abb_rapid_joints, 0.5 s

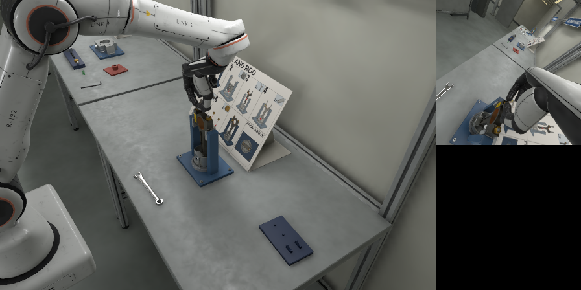R joints 2 26 87 -117 -82 102, 642 113 217, 1 0 -100, 12 99 0, 0, tips 26 51 155, 26 79 157, 9 63 107, -14 58 95, -31 56 85. Torso joints 530. Base. Camera 127 -633 778, 49 62 -62, 78 -62 0
MoveAbsJ [2.2,26.0,86.7,-116.6,-81.6,102.1], vmax, fine, tool0;
g_MoveTo 0.0;
Set_thumb [25.6,50.9,155.1];
Set_index [26.0,79.0,157.1];
Set_middle [9.2,63.0,106.7];
Set_ring [-13.6,57.6,95.0];
Set_little [-30.7,55.8,85.2];
Set_torso [530.0];
Set_base [0.0,0.0,0.0];

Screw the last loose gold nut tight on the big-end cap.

MoveAbsJ [2.2,26.0,86.8,-116.6,-81.6,102.0], vmax, fine, tool0;
g_MoveTo 0.1;
Set_thumb [11.9,51.4,155.1];
Set_index [38.3,79.4,157.0];
Set_middle [9.1,63.0,106.8];
Set_ring [-13.7,57.6,95.1];
Set_little [-30.3,55.9,84.4];
